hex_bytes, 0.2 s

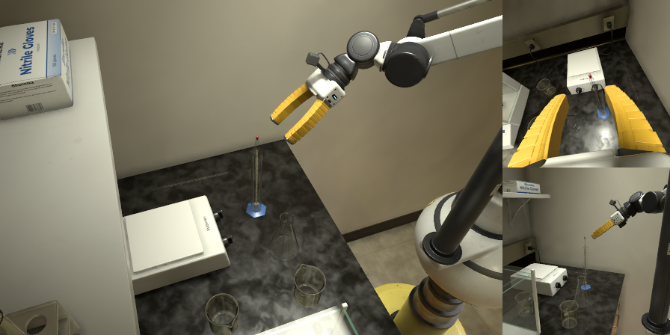R 72 636 726, -70 64 -32, -35 8 93, 66. Camera 1860, 0 73 69, 100 0 0

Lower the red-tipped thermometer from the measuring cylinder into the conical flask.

85686A88374679E7D3690
